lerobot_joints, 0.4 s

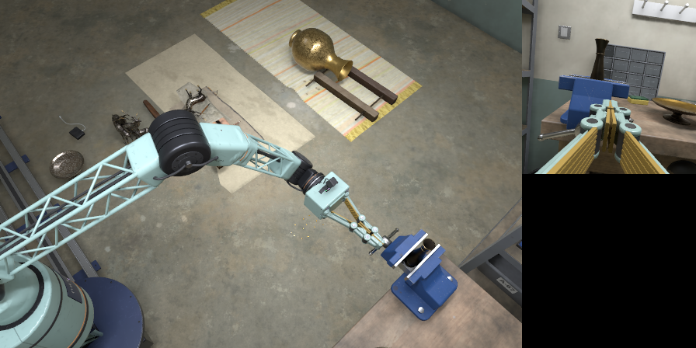R joints 18 65 77 76 -80 -37, 920 -621 964, 0 -100 1, -100 0 0, 0. Torso joints 35. Base. Camera 406 -697 2051, 33 38 -87, 74 -67 -1
{"j1.pos": 17.6, "j2.pos": 64.6, "j3.pos": 76.7, "j4.pos": 76.1, "j5.pos": -79.5, "j6.pos": -37.5, "grip.pos": 0, "t1.pos": 35.1, "forward.pos": 0.0, "left.pos": 0.0, "turn_left.pos": 0.0}

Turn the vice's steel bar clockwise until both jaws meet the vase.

{"j1.pos": 17.7, "j2.pos": 65.0, "j3.pos": 77.2, "j4.pos": 76.8, "j5.pos": -79.9, "j6.pos": -37.0, "grip.pos": 0, "t1.pos": 35.0, "forward.pos": 0.0, "left.pos": 0.0, "turn_left.pos": 0.0}
